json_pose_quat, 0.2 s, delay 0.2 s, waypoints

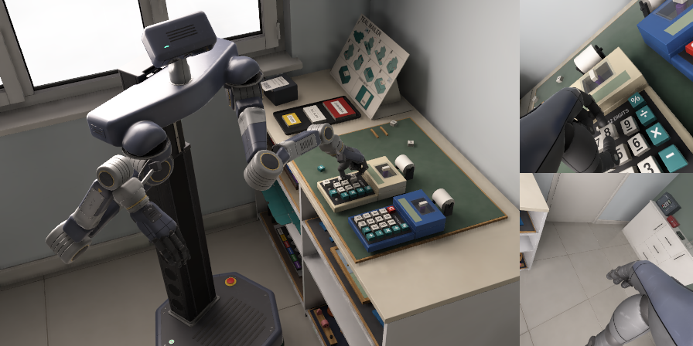R 277 -365 319, 1 0 -100, 100 1 1, 96, tips 15 -12 123, 21 106 124, 4 106 125, -13 107 122, -28 104 102. L 373 397 63, 1 0 -100, -56 -83 0, 8, tips 18 -30 107, 18 -61 108, 6 -45 63, -10 -42 56, -22 -42 51. Base. Camera 1175 -1051 1406, -50 60 -62, 80 60 -7
{"right": {"position": [0.277, -0.365, 0.319], "rotation": [0.001, 0.705, 0.709, 0.003], "gripper": 0.096, "thumb": [0.015, -0.012, 0.123], "index": [0.021, 0.106, 0.124], "middle": [0.004, 0.106, 0.125], "ring": [-0.013, 0.107, 0.122], "little": [-0.028, 0.104, 0.102]}, "left": {"position": [0.373, 0.397, 0.063], "rotation": [0.000, 0.956, -0.292, 0.004], "gripper": 0.008, "thumb": [0.018, -0.030, 0.107], "index": [0.018, -0.061, 0.108], "middle": [0.006, -0.045, 0.063], "ring": [-0.010, -0.042, 0.056], "little": [-0.022, -0.042, 0.051]}, "base": [0.000, 0.000, 0.000]}

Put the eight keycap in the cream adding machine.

{"right": {"position": [0.277, -0.365, 0.320], "rotation": [-0.001, 0.707, 0.707, 0.000]}, "left": {"position": [0.372, 0.397, 0.062], "rotation": [0.000, 0.957, -0.291, 0.004], "gripper": 0.000, "thumb": [0.018, -0.038, 0.103], "index": [0.020, -0.052, 0.103], "ring": [-0.010, -0.041, 0.056], "little": [-0.021, -0.041, 0.051]}, "base": [0.001, 0.000, 0.000]}
